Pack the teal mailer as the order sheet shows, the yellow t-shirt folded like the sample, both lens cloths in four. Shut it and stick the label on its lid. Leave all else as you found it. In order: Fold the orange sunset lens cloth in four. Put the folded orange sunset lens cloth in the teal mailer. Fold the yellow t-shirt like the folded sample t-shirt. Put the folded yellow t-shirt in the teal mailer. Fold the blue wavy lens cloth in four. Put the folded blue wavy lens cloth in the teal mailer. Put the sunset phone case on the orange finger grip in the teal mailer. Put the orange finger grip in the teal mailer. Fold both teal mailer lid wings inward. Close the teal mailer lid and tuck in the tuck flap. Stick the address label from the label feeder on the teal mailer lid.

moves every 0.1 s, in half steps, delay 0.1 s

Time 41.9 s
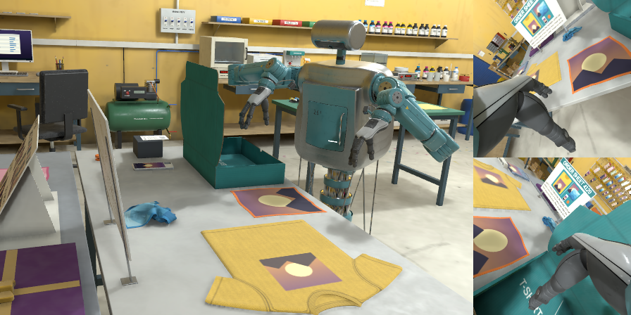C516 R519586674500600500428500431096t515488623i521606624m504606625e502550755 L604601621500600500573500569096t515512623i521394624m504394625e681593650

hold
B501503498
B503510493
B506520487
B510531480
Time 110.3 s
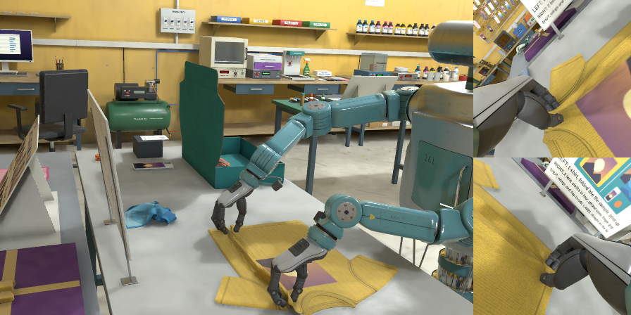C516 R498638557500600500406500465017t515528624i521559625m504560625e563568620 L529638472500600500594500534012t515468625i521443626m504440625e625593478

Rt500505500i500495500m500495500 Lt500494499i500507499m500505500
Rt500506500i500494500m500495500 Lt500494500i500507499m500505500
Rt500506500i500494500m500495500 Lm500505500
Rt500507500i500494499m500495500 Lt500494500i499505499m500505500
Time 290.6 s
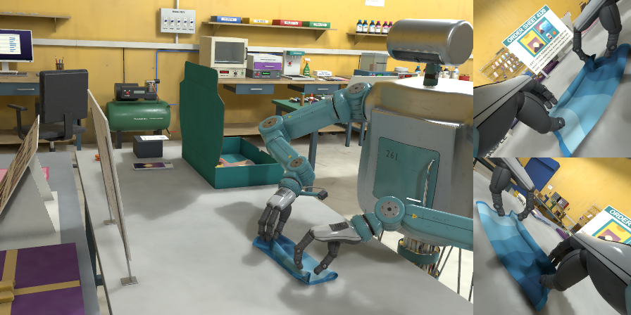C516 R526635540478593469445462425031t515524624i521570625m504570625e533587644 L545635501463593498593537505031t515476624i521430626m504430625e652598472

hold
R502490499502498499500t500494500i500506500m500506500 L502492499
R502480499503496497500t500490500i500510500m500510500 L500482497
R502472499506496498500m500509500 L500472494500500497500
R502468499506496498500t500494500 L502468493
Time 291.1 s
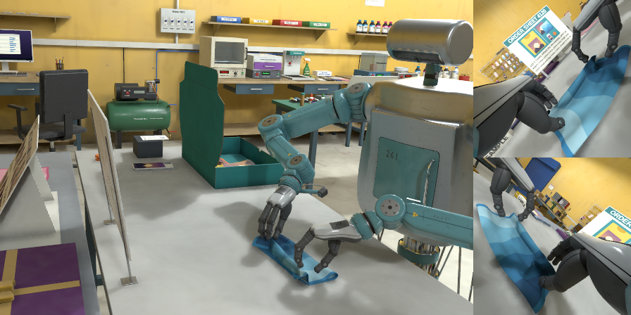C516 R526633540479593470446463424041t515519624i521575625m504575625e533585644 L545633501463593498593537505031t515476624i521430626m504430625e652597472

R503466497506494495500 L502466493499498496500
R505468496506492495500 L502468493500498494500e493474485
R506474495507488496500 L505468490500498494500
R506480492507484496500 L511470488500498494500
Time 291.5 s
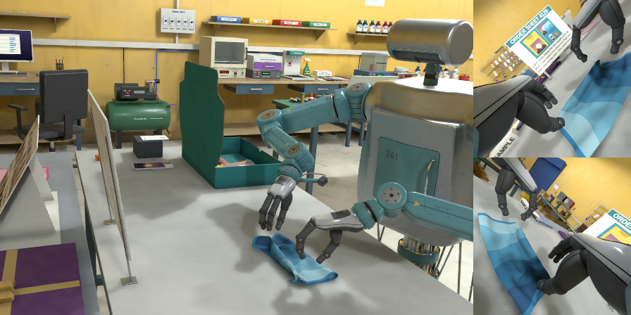C516 R527626539483595473448468420051t515514624i521580625m504580625e530580643 L546626499466594498594534506031t515476624i521430626m504430625e651593469

R508480491507480496500 L517470486500496494500
R510480487509476495500 L520468483500496494500
R513482484509472495500 L523468481500496494500
R514484480510468497500e486458478 L527468477500496494500
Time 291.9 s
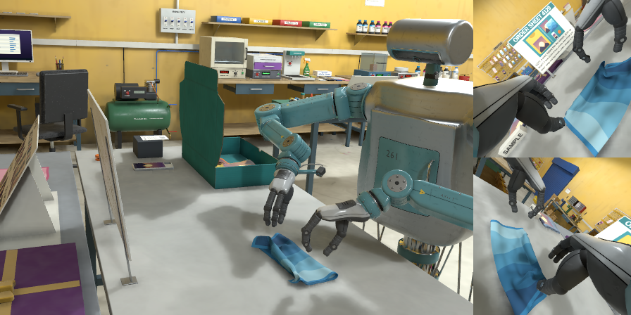C516 R529622537489597477459475412052t515513624i521580625m504580625e528574641 L549620496469595497595531508031t515476624i521430626m504430625e652588466

R516484479510466497500e488454473 L532468478502494493500
R515484477510466497500 L532470478502494493500
R514484480509468498500 L532472478502494493500
R514488480509470498500 L530474480502496493500
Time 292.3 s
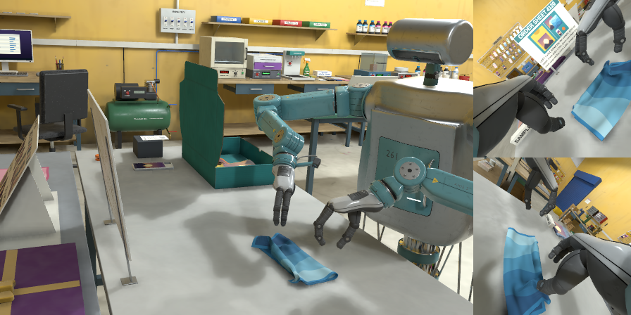C516 R531619534496598482478481404052t515513624i521580625m504580625e526565636 L554614492473596497596527511031t515476624i521430626m504430625e656583463

R513488481507472499500 L528476481500496494500
R511490482506474500500 L525480484500496494500
R511492488506480500500 L518484487
R506494492504486499500 L512488490500498497500
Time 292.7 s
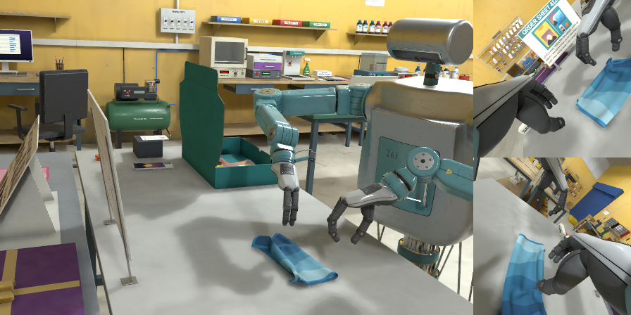C516 R534616530500599487499487401052t515513624i521580625m504580625e525560630 L561609488478597497596523515031t515476624i521430626m504430625e660579460

hold
R502500499500498500500
hold
L500500500
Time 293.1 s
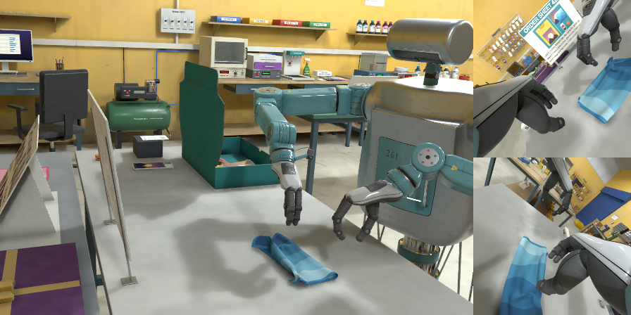C516 R536615528501599489508489401052t515513624i521580625m504580625e525559628 L563607486479598497596521516031t515476624i521430626m504430625e662578460

hold
hold
hold
R498502501
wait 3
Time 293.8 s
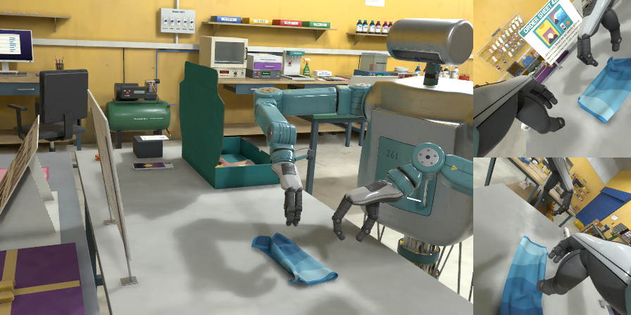C516 R536615528501599489508489401052t515513624i521580625m504580625e525559628 L563607486479598497596521516031t515476624i521430626m504430625e662578460

R496502501503508500500t500506500i500495500m500495500 L493504504500498497500t500504500i500496500m500496500
R490504503503516500500 L482510507
R484506503503524500500m500495500 L474514509500498494500
R481508503503530500500t500503500i500499500m500499500e499498498 L469516510502498493500
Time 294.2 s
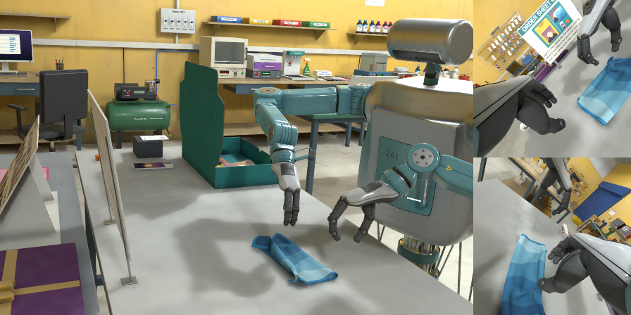C516 R534616529500600491500491400043t515518624i521576625m504576625e525559628 L561608487481598497597519517038t515479624i521427626m504426625e659578460

R481510503504536499500t501507499i500496500m500499500e499498496 L464518513502498493500e452504509
R480510504504538499500t500501500i500499500 L460520515501498492500
R478512505506540500500t500505499i500496500m500497500 L459520517501498492500
R477514504507540499500t500497500i500501500m500499500 L459524517502498490500
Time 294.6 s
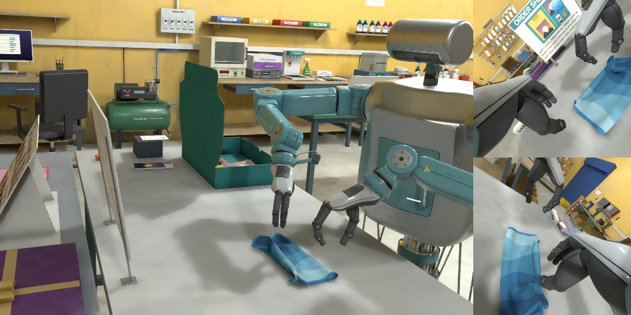C516 R530618530499600494474494404037t515522624i521573625m504575625e525560628 L553612490487599497597513519039t515480624i521426626m504426625e650580463

R477514504506538498500 L459526514502498490500
R477514504504536499500m500501500 L459528514501500492500
R480516504504534499500 L464528513502500493500
R483518501505530496500 L467526510502498493500
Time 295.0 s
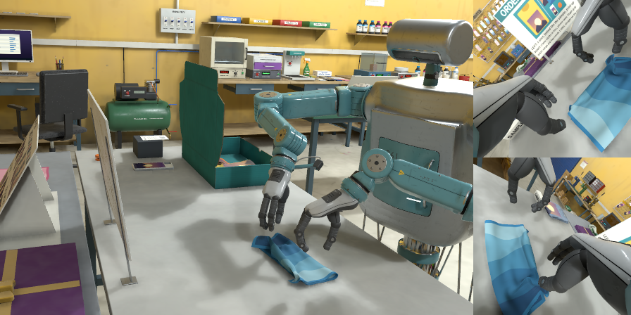C516 R525621531499600498449498414039t515520624i521574625m504574625e525562625 L545618493494600499598506519039t515480624i521426626m504426625e639581467

R484520500505524496500 L468530509502498493500
R484524500505522496500 L469534510501500492500
R484528500505520496500 L472538511502500490500
R484532500506518498500 L475540508502500490500
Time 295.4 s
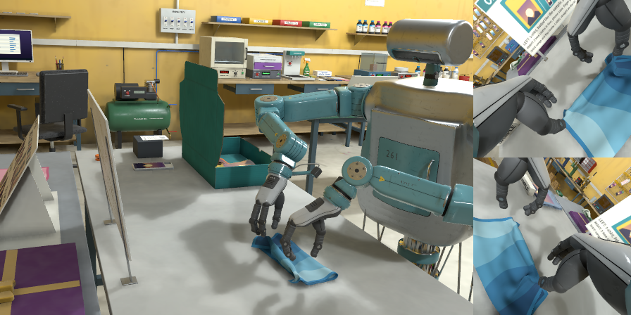C516 R522626531502600501434502425039t515520624i521574625m504574625e526565622 L539624496500600500598500520039t515480624i521426626m504426625e631583472

R490532501504514499500e504508486 L480538507502500493500
R494530500502510499500 L485534504
R497526500 L493530501
R500524500 L500528500500500500500
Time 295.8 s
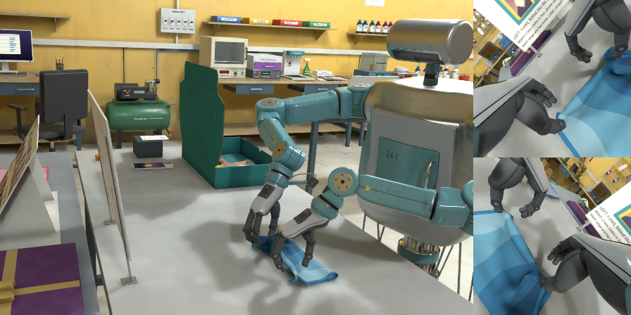C516 R520632531504600503428505431039t515520624i521574625m504574625e526567618 L535632497505600501598495520039t515480624i521426626m504426625e626585477

R500522500 L500524500
R500522500 L500520500
R500518500 L500516500
R500512500 L500512500
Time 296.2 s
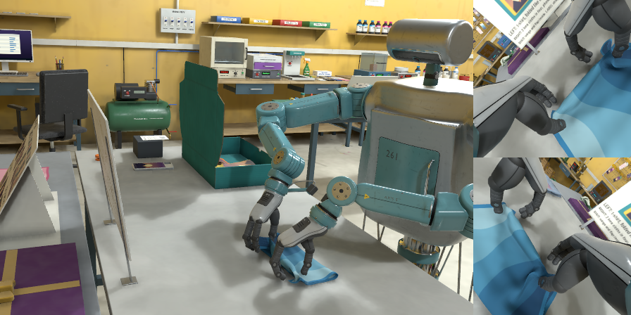C516 R520637531504600503428505431039t515520624i521574625m504574625e527570618 L535637497505600501598495520039t515480624i521426626m504426625e626587478

R500506500
hold
hold
hold
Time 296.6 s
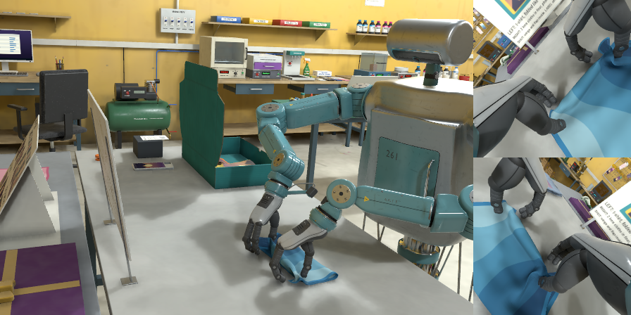C516 R520638531504600503428505431039t515520624i521574625m504574625e527571618 L535638497505600501598495520039t515480624i521426626m504426625e626588478

hold
Rt500504500i500496500m500496500 Lt500494500i500506500m500505500
Rm500495500
Rt500504500i500496500 Lt500494500i500506500m500505500
Rt500504500i500496500m500495500 Lt500495500i500506500m500505500
Ri500496500m500495500 Lt500496500i500506500m500505500
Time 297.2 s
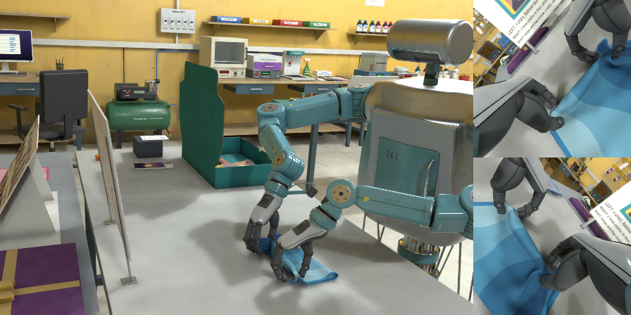C516 R520638531504600503428505431031t515524624i521570625m504569625e527571618 L535638497505600501598495520027t515474624i521433626m504431625e626588478

Rt500503500i500496500m500495500 Lt500496500i500506500m500505500
Rt500503500i500496500m500495500 Lt500496500i500507500m500505500
Rt500503500i500496500m500495500 Lt500496500i500507500m500505500
Rt500503500i500496500m500495500 Lt500495500i500507500m500505500
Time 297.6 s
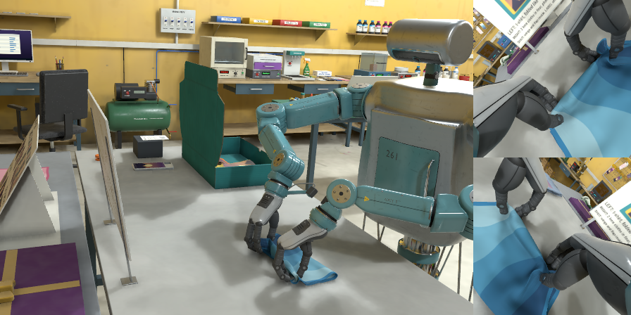C516 R520638531504600503428505431022t516527624i521565625m504563625e527571618 L535638497505600501598495520015t515469624i521440626m504437626e626588478

Rt500504500i500496500m500495500 Lt500495500i500507500m500505500
Ri500496500m500495500 Lt500495500i500507499m500506500
Rt499504500i500496500m500495500 Lt500495500i500508498m500506500
Rt499504500i500496500m500495500 Lt500495500m500506500
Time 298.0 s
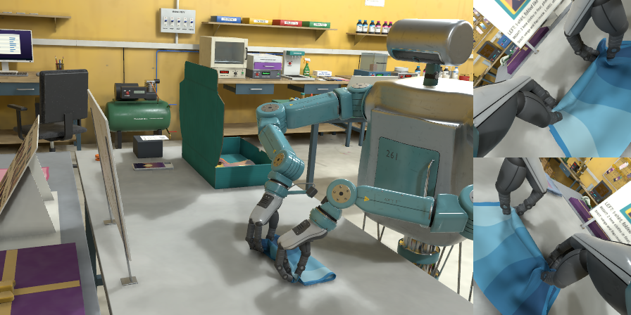C516 R520638531504600503428505431012t516531624i521560625m504557625e527571618 L535638497505600501598495520003t515464625i521449626m504444626e626588478

Rt500504500i500496500m500495500 Lt500494500m500506500
Rt500504500i500496500m500495500 Lt500492499m500506499
Rt500504500i500495500m500495500 Lt500494498m500502499
Rt500504500i500495500m500495500 Lt501488496i499508497m500504497
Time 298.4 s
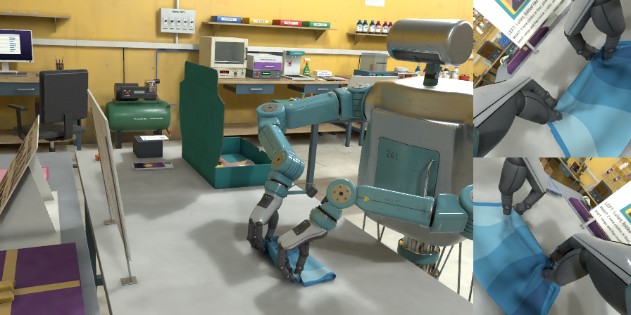C516 R520638531504600503428505431003t515535624i521555625m504551626e527571618 L535638497505600501598495520000t515463626i522449626m504449626e626588478

Rt500505500i500495500 Lt501484495i498511496m500505497
Rt500506500i500494499 Lt502481494i498512495m500506497
Rt500507499i500494498
Rt500507498m500496498
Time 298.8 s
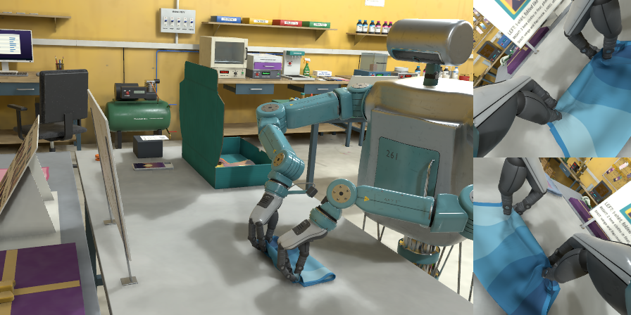C516 R520638531504600503428505431000t515536626i522551626m504549627e527571618 L535638497505600501598495520000t514462625i521448626m503449626e626588478

Rt501513496i499493497m500495497 Lt502482494
Rt502517494i498490496m501493496
Rt501517494
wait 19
R501496502 L501496502
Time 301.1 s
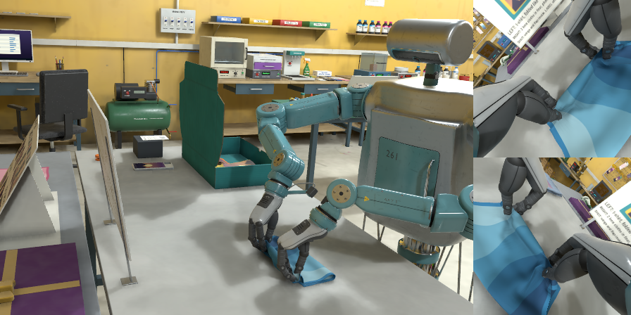C516 R520638531504600503428505431000t515537625i521550625m505548626e527571618 L535638497505600501598495520000t514462625i521448626m503449626e626588478

R504490502 L503490503
R505484503 L505484503500502500500
R507480505498498501500i499490496 L508480504
R508478504 L510478505500502503500
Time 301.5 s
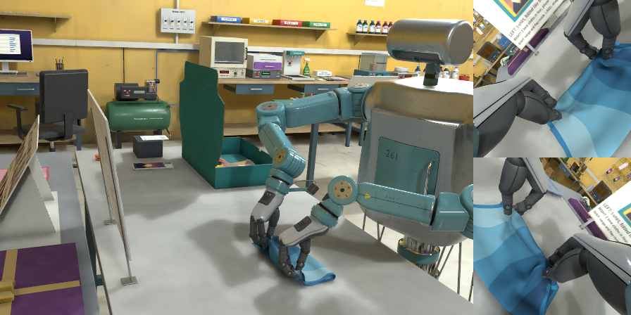C516 R521636532504600503428505431000t515537625i521550625m505548626e527570619 L536636497505600501598495520000t514462625i521448626m503449626e627587478

R510478505498500501500 L511478507e510490487
R512476505498500501500 L515478508500500503500
R516474510498500501500 L519476510
R520474512498500501500e495482510 L524472513498500501500
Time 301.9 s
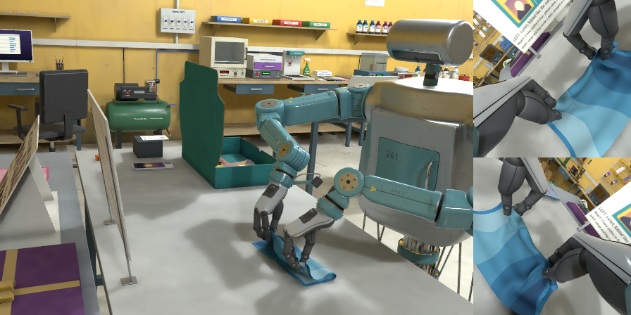C516 R523631533502600502428503431000t515537625i521550625m505548626e526568620 L539631499503600501598497519000t514462625i521448626m503449626e629586475

R526472515498500501500 L529472515500500503500
R529472515498500501500 L531472515500500503500
R531474515500500503500 L534474518
R533476517500500503500 L534476518498500501500
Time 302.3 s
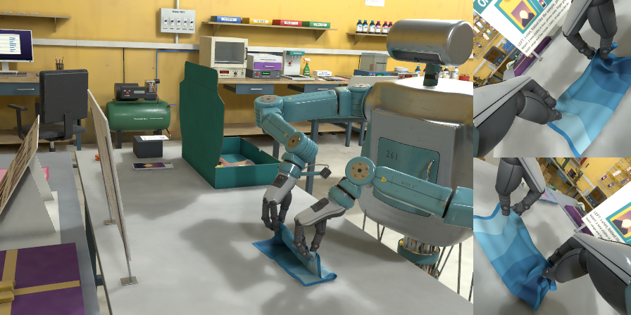C516 R529625536501600501428501431000t515537625i521550625m505548626e525565623 L545625502501600500598499519000t514462625i521448626m503449626e632585472

R533480517498500501500 L534482518
R534484518 L537484519
R535488520 L539486522
R539488522 L542488522
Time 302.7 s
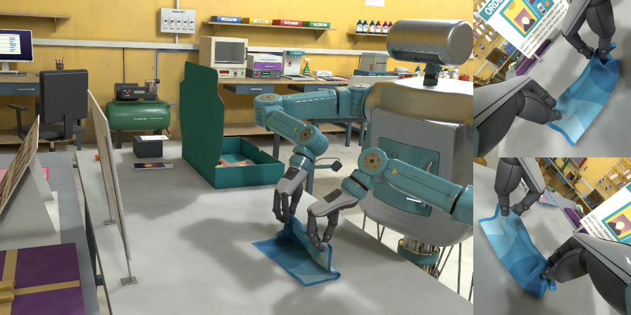C516 R536621540500600500428500431000t515537625i521550625m505548626e525564624 L553621506500600500598500519000t514462625i521448626m503449626e636585470

R544490523e500494500 L542490522
R545490522e500494497 L541492523
R541492520e500496497 L537492521
R533494517 L530494517
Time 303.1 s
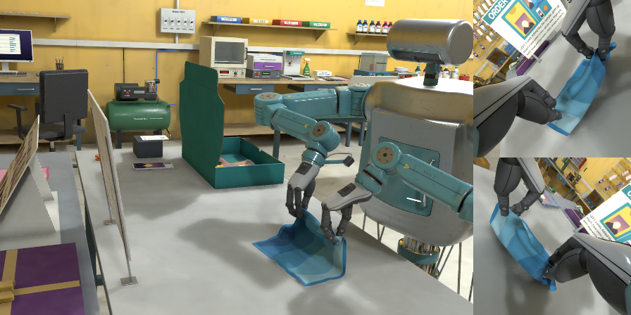C516 R545619544500600500428500431000t515537625i521550625m505548626e525563625 L561619510500600500598500519000t514462625i521448626m503449626e640585468

R522496513 L523496512
R511498507 L514498507
R504500502
hold
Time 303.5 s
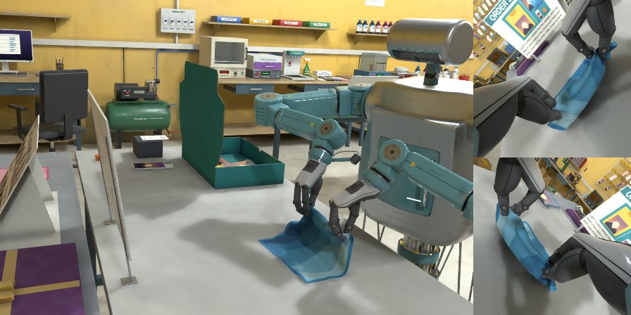C516 R549618546500600500428500431000t515537625i521550625m505548626e525563625 L566618512500600500598500519000t514462625i521448626m503449626e642585468

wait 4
R502500499
hold
hold
hold
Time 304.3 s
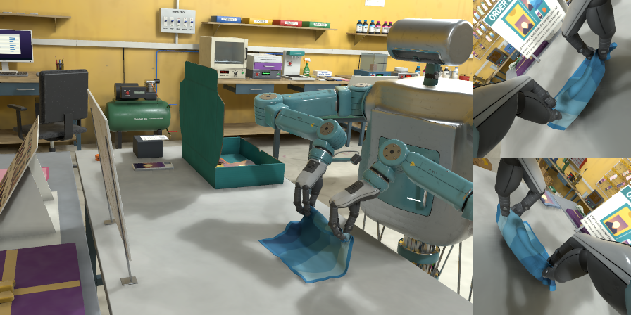C516 R549618546500600500428500431000t515537625i521550625m505548626e525563624 L566618512500600500598500519000t514462625i521448626m503449626e642585468

R498506501498502501500 L497504503501502502500
R498514504498504501500 L495508504500502503500
R498524507497504503500 L494514502498502504500
R496526508497504503500 L493514504500502506500
R498526507495504504500 L491516502500502506500
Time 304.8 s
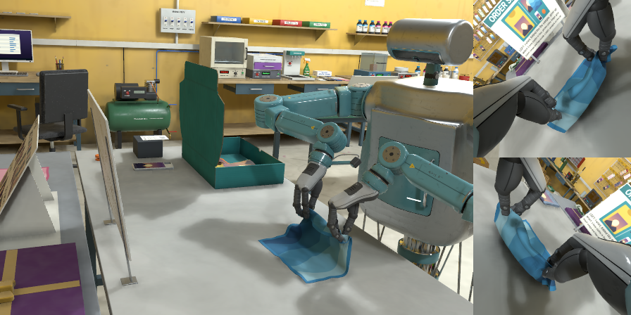C516 R549621547499600499427498432000t515537625i521550625m505548626e526565625 L565619513498600500598502518000t514462625i521448626m503449626e642586468

R498522504497504505500 L493514501500502506500e504502499
R498518501497502505500 L492514499498502507500
R497512500494500505500 L490510495499500508500
R494510500492500506500 L490510495499500508500
